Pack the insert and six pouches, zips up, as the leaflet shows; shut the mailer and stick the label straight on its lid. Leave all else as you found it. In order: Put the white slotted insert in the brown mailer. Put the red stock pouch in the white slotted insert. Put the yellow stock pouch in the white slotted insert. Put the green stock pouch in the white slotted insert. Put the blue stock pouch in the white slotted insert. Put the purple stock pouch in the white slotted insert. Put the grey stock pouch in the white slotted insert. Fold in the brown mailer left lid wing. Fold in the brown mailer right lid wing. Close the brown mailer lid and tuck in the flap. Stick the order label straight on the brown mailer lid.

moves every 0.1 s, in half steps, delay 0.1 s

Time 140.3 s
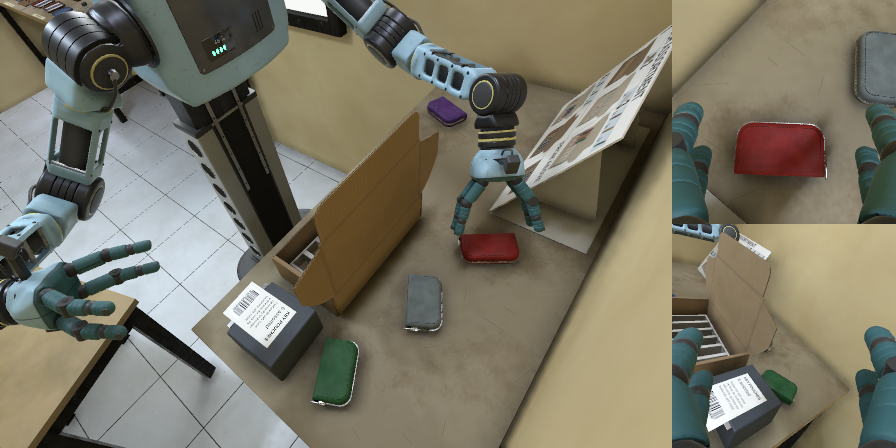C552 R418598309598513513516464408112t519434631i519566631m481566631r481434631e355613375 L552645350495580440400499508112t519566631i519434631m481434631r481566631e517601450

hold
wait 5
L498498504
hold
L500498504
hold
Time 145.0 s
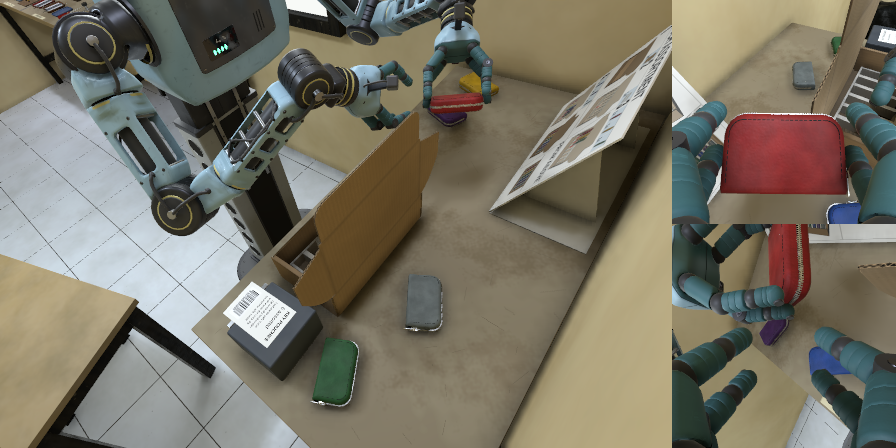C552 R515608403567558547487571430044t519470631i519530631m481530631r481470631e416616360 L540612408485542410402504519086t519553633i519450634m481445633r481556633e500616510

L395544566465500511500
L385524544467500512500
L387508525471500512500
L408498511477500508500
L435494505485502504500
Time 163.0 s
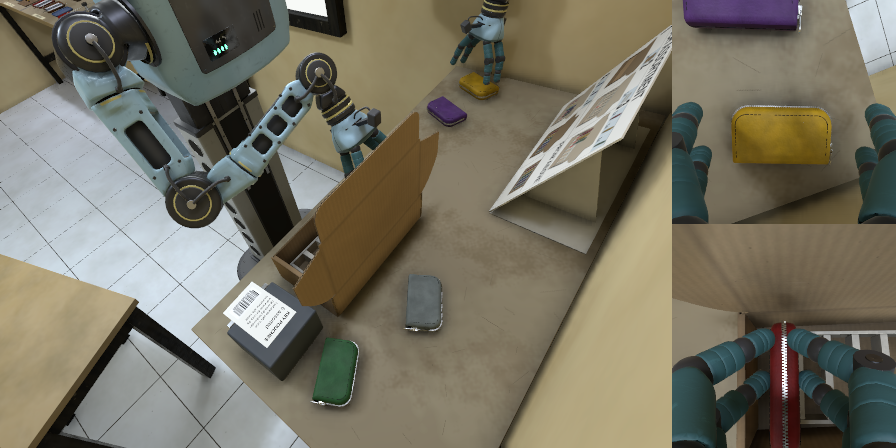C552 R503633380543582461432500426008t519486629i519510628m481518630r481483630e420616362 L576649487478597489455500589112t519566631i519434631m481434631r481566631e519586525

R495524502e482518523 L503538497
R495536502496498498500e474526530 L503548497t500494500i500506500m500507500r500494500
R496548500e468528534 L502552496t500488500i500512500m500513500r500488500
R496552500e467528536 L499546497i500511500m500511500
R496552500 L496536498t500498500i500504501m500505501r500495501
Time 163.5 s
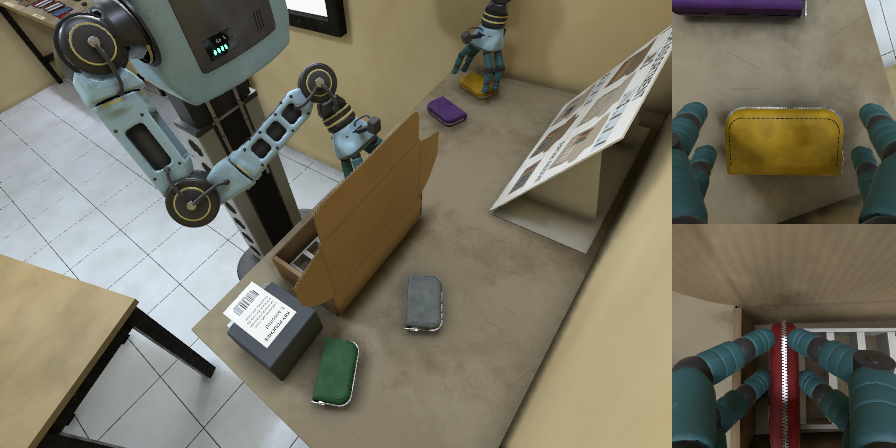C552 R503640380543581460433499426008t519486629i519510628m481518630r481483630e415621368 L577658487478597489456500590099t519557632i519442632m481442631r481560631e520591522

R496548500 L496526498t500499501i500506502m500510503r500490503
R497540501 Lt500498501i500506502m500511503r500488503
R498530499 L498506499500502500500t500497501m500511503r500488503
R498520499t500498501i500503501m500495499r500505499
Rt500495502i500508502m500501500r500499500
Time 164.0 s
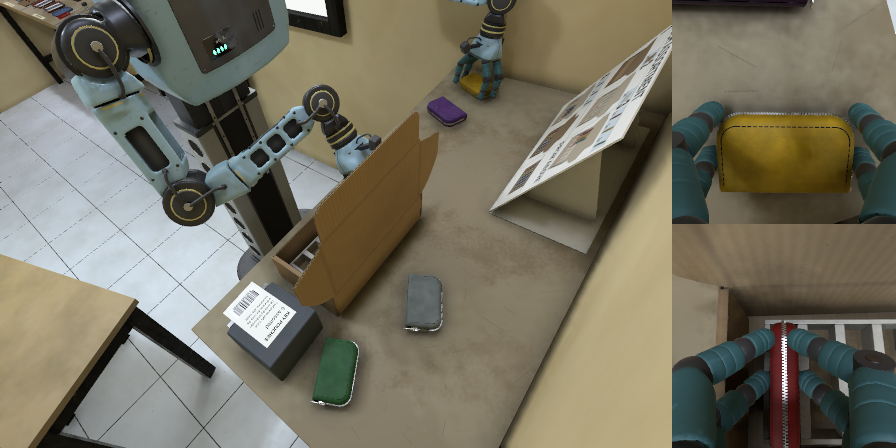C552 R503648380543581460433499426008t519486629i519510628m481518630r481483630e412622371 L577662486479597489456500590088t519554633i519450634m481443631r481560631e520592521

Rt500492502i500511503m500504501r500496501 L497498501
Ri500509502r500495501 L497490501
R499492502m500503500 L496472498
R497480501m500501500r500496501 L495454496497496501500
R497456501 L485438485493490506500
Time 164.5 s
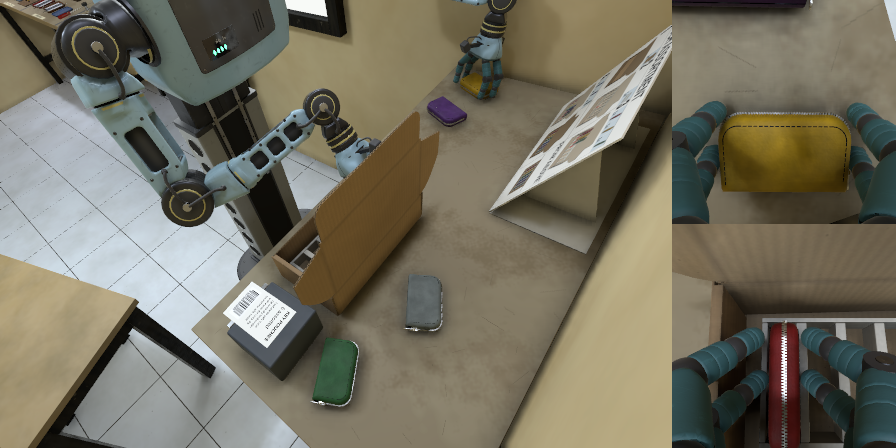C552 R503649380543581460433499426026t519478631i519521631m481522631r481479631e411623371 L577660486479597490456500590087t519553633i519450634m481444632r481557632e520590522

R498434504501500498500t500494500i500507500m500506500r500493500 L472434473487484510500
R507422514506496496500t500492500i500509500m500508500r500492500e531490498 L457436458481476514500
R517420527514490493500 L446442444478470517500
R530426546522484490500 L438444436474466519500
R538438562530478487500r500499500 L435446433472464520500
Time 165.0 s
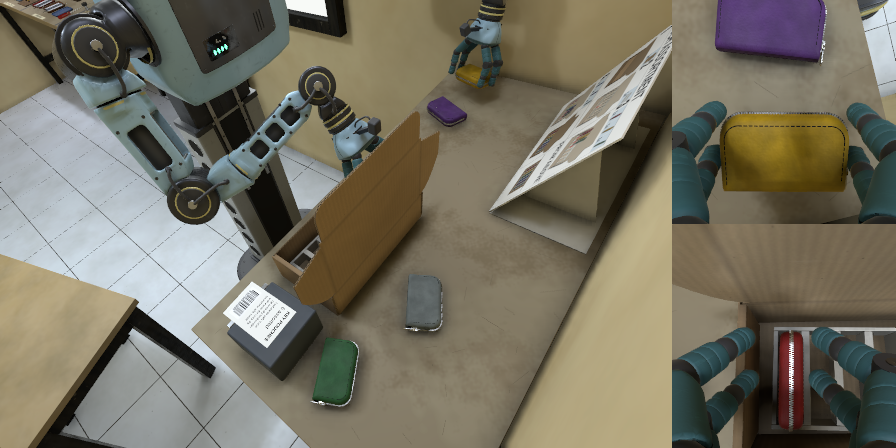C552 R505635383547581466436505424042t519471631i519529631m481529631r481470632e417621371 L570647478474593476443505582087t519553633i519450634m481445632r481556632e516588527

R546444574535476485500 L433446432471464522500
R549448578538474484500e530494526 L433448432471464522500
R551450579538472482500e531492524 L433448432471464522500
R551450579538472482500e529492523 L433448432471462522500
R551452579538472482500 L432448431471462522500
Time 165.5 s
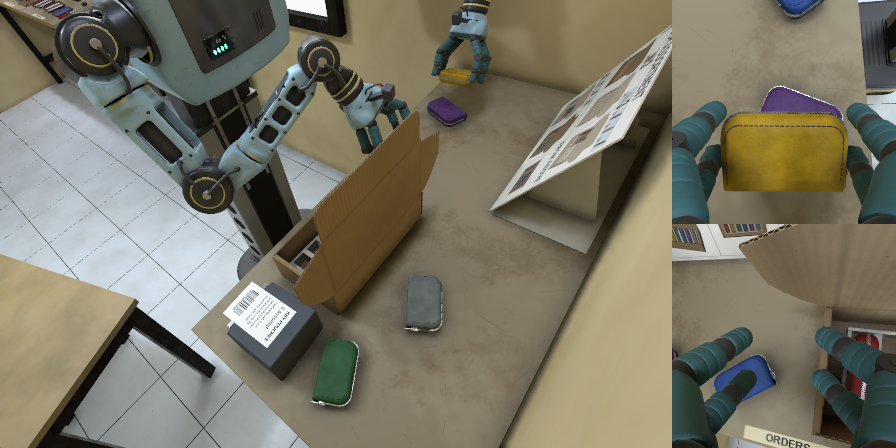C552 R516624399559580495452531418044t519470631i519530631m481530631r481470631e424620377 L557636464471582451423510563087t519553633i519450634m481445632r481555632e506595531

R552452581538472482500 L431446433471464522500
R552452581539472480500 L433446432469464521500
R551452579539472480500e529488528 L433448432469464521500
R548454575538474482500e532482507 L433448432469464521500
R545458567535476485500e532480496 L434450435472464520500
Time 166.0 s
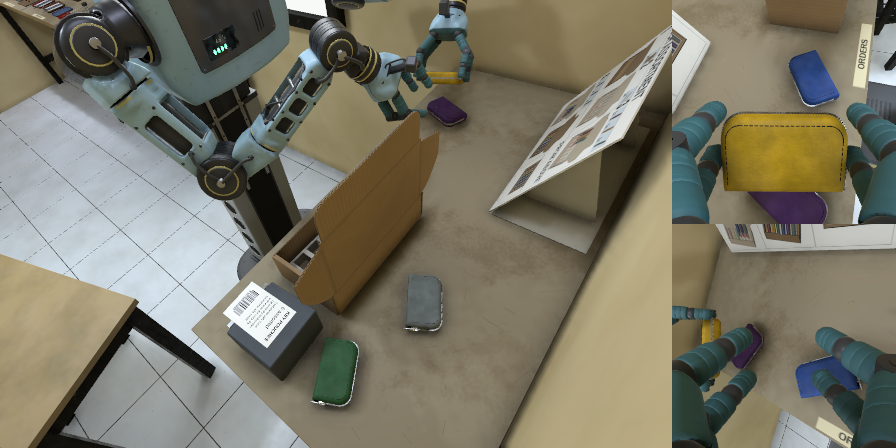C552 R528614416566569529474558423044t519470631i519530631m481530631r481470631e431617382 L543625449476566429408507538087t519553633i519450634m481445632r481555632e493604531

R534466552528482486500e525482491 L442456442475470518500
R524476536520486489500e517486492 L453464453480476515500
R511488520 L470476469485484509500
L483486484
hold
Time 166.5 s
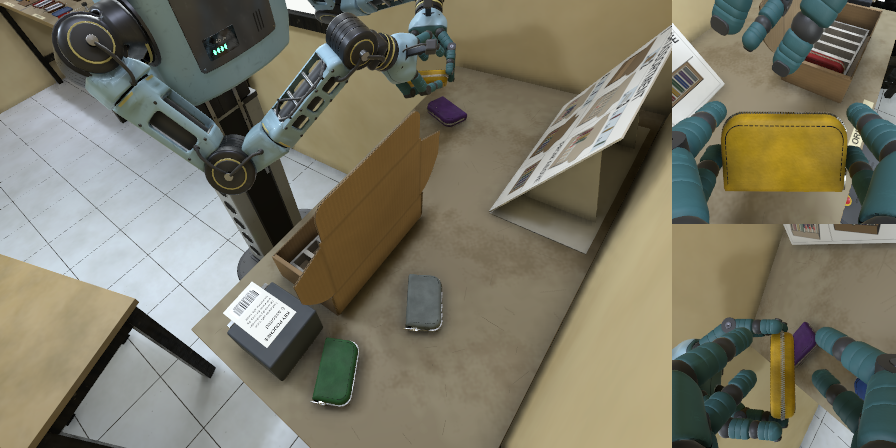C552 R534608426567558546487571430044t519470631i519530631m481530631r481470631e434615381 L534617439484553416402501519087t519553633i519450634m481446633r481555632e483609529

R497500501
L496498498499500502500
hold
hold
hold
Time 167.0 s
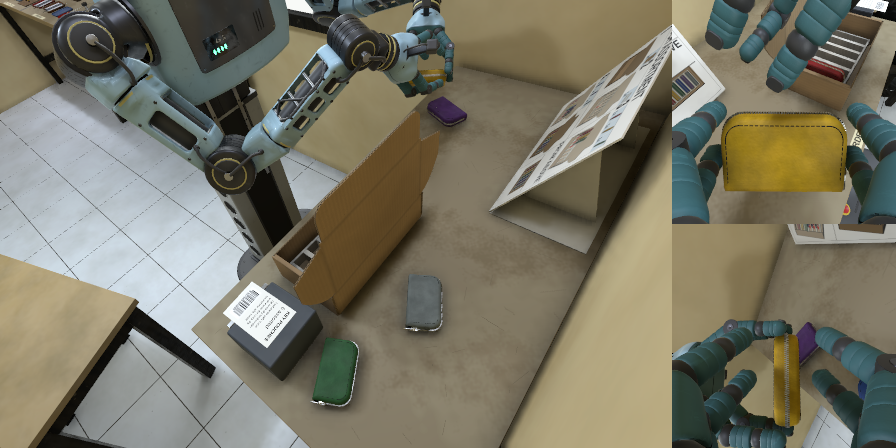C552 R535608426567558547487571431044t519470631i519530631m481530631r481470631e434615381 L534617439484551416402500518087t519553633i519450634m481446633r481555632e483609529

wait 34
R496504505
R497514512
R498524521
R499532528500502500500t500506500i500494500m500494500r500507500e495506502
R499532528t500512500i500488500m500488500r500513500e496504500
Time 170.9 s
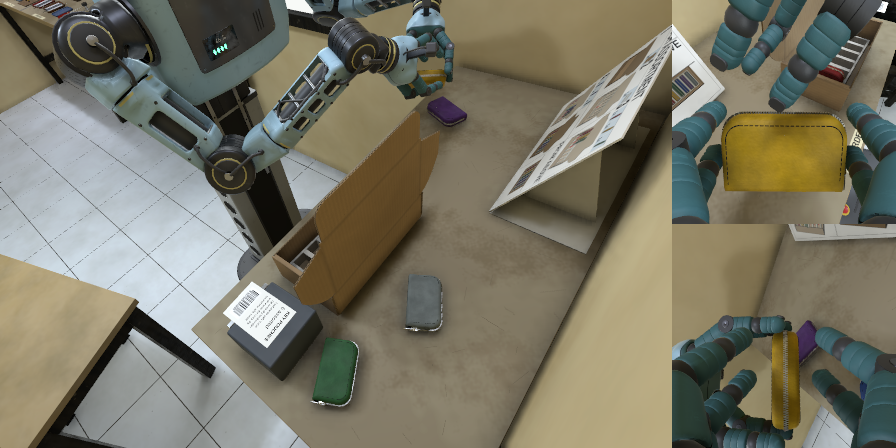C552 R535611429567558546487571431042t519471631i519529631m481529631r481471632e433616382 L533617439484551416402500519087t519553633i519450634m481446633r481555632e483609529

R500528526t500512500i500488500m500488500r500513500
R498520519i500489500m500489500r500506500
Rt500505500i500495500m500497500
R498504506t500504500i500496500m500500499r500501499
Rt500503499i500497499m500493498r500508498
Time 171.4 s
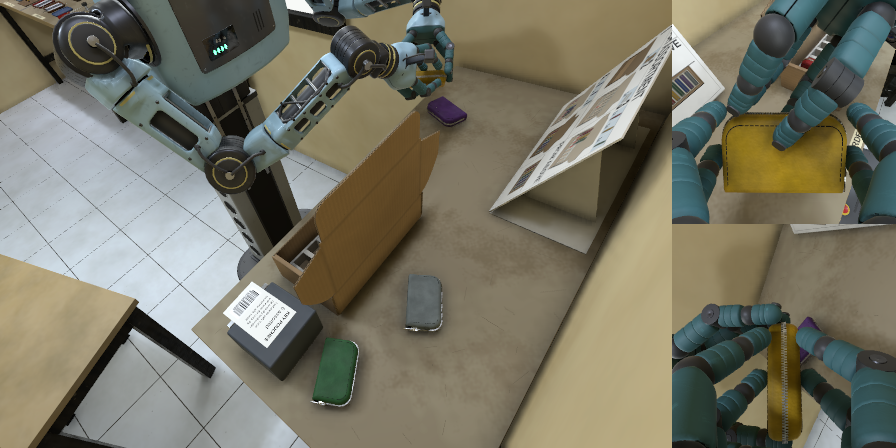C552 R535616432567558546486571431015t519485631i519516631m481520632r481480632e433616383 L533617439484551416402500519087t519553633i519450634m481446633r481555632e483609529

Rt500504498i500493497m500488496r500513496
Rt500504498i500493497m500487496r500513496
Rm500488496 Lt500503500i500496500m500502501r500498501
Lt500509499i500489499m500494500r500505500
Lt500512498i500485497m500490498r500509499
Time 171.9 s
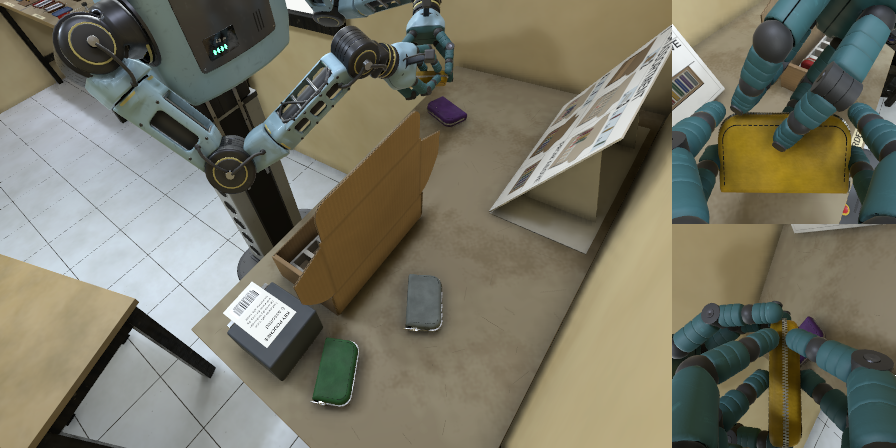C552 R535616433567558546487571431003t519489629i519509628m481518631r481482631e433616383 L533617439484551416402500519095t519557633i519446634m481443633r481558632e483609529

Li500488497m500490498r500509498
Lr500506499
Lm500497500
Lr500501500
Li500499500
L497498503
L499494508
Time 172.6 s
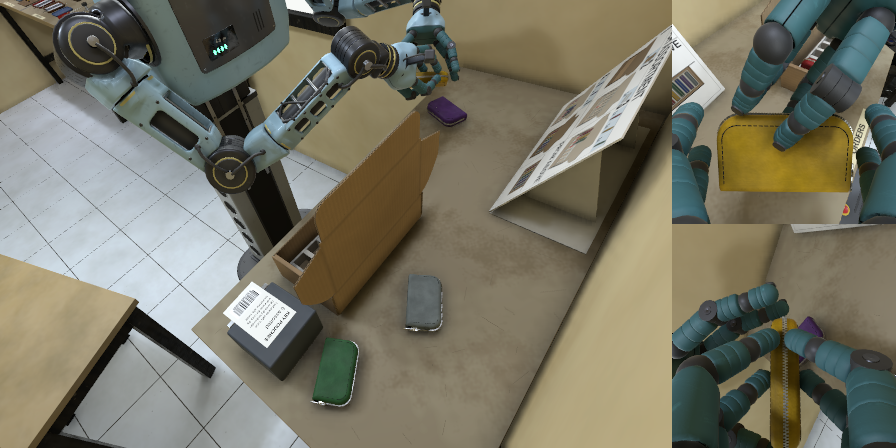C552 R535616433567558546487571431002t519490629i519508628m481518631r481483631e433616383 L533617439484551416402500519112t519566631i519434631m481433631r481567631e483609529

R495500496498500499500 L501484522
R490502489496502500500 L503476538
R477506468489506504500 L505470548
R462510447483512508500 L505468550
R448516419475518513500 L503474538
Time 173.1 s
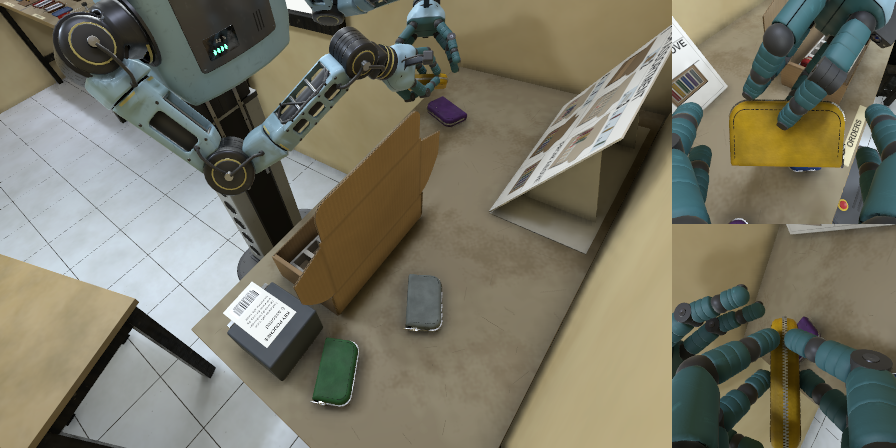C552 R533617430568560543484568428002t519490629i519508628m481518631r481483631e431617381 L535613445484551416402500518112t519566631i519434631m481434631r481566631e481608531

R436520401468522514500e466508453 L501484522
R426520388462526516500e465504446
R424518384462528518500e465500446 L498496504
R422514384461528520500e466498448
R422512384461528520500e468494449 L497498501
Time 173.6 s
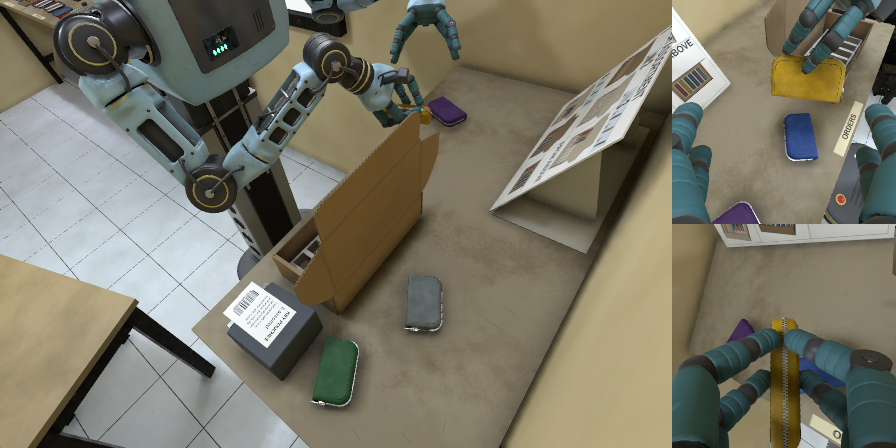C552 R519621408565574516465548419002t519490629i519508628m481518631r481483631e422618371 L535611449484551416402500518112t519566631i519434631m481434631r481566631e481608531

R421512385461528520500e469494452
R424516389461528520500e468492453
R427524392461528520500e466492457
R432532399461528520500e467492464
R443540415466526518500e471494472
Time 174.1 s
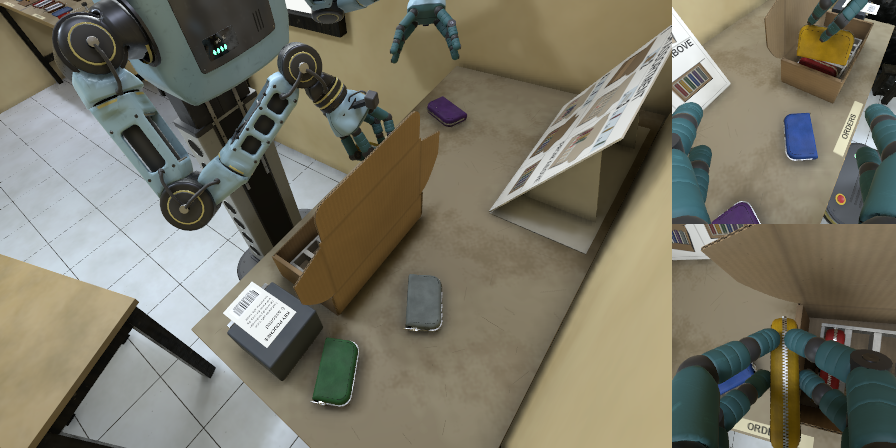C552 R503625384554582482445519419002t519490629i519508628m481518631r481483631e414617361 L535611449484551416402500519112t519566631i519434631m481434631r481566631e481608531

R457542433471524516500
R471536457480518511500
R482524475486510507500
hold
R495504496497502501500
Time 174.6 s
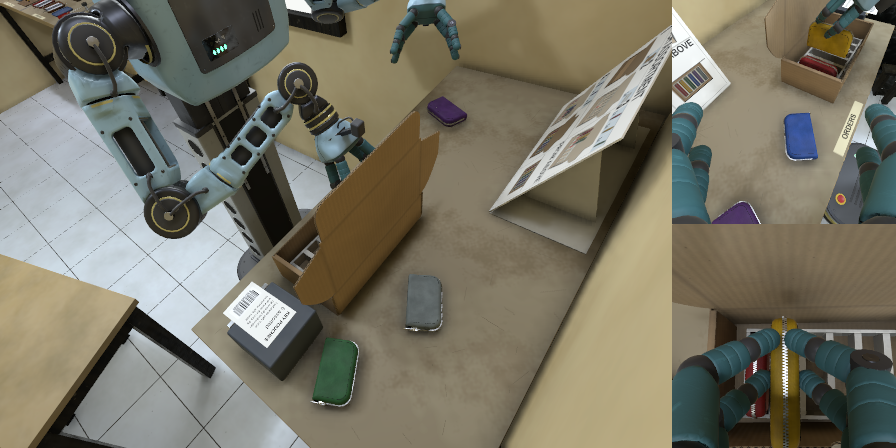C552 R496632373543582462434501425002t519490629i519508628m481518631r481483631e411617359 L535611449484551416402500519112t519566631i519434631m481434631r481566631e481608531

hold
hold
hold
R498504499
R500510500499500502500
R500524500501500503500
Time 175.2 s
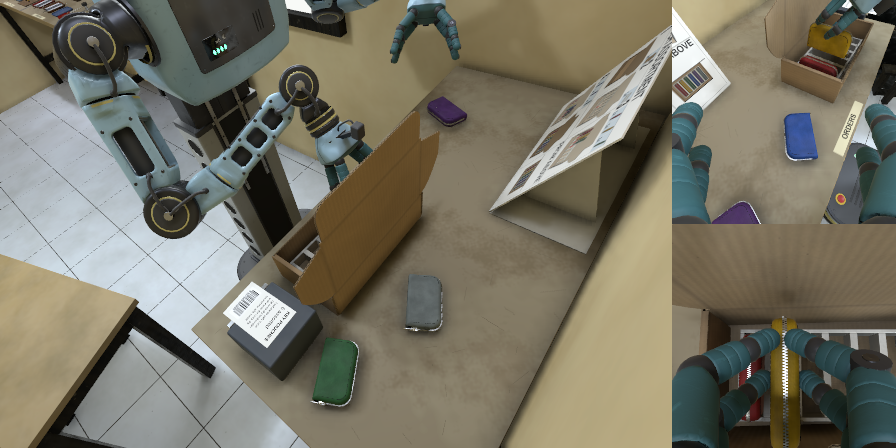C552 R496633373543582462433500426002t519490629i519508628m481518631r481483631e411617359 L535611449484551416402500519112t519566631i519434631m481434631r481566631e481608531

R499536502501500503500
R497546501
R497552501
R497552501e485504500
R498546499
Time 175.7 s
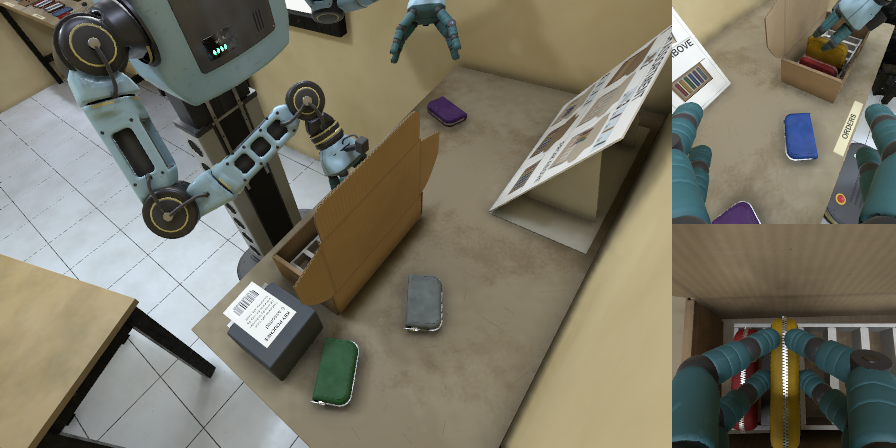C552 R496643373541583462433499426002t519490629i519508628m481518631r481483631e408619360 L535611449484551416402500519112t519566631i519434631m481434631r481566631e481608531

R496538498
R496530498t500499500i500501500e486510512
R497520501t500497501i500504501m500493498r500506498
R497510501t500492501i500509502m500500499r500500499
Rt500490502i500512503m500504500r500495500
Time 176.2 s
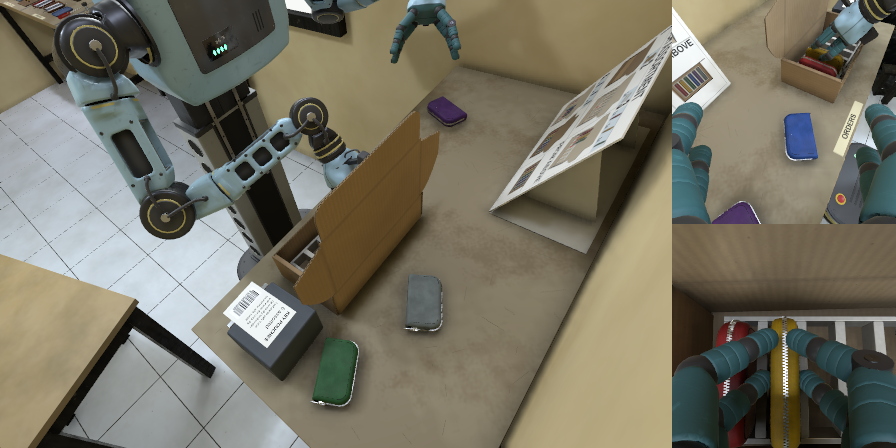C552 R496649373541583462433499426009t519486630i519512629m481518631r481483631e406620362 L535611449484551416402500519112t519566631i519434631m481434631r481566631e481608531

Rt500492501i500510502m500504500r500495500
R498492499m500503500r500495500
R497478501r500495500
R496454500
R493432497t500493500i500507500m500506500r500493500
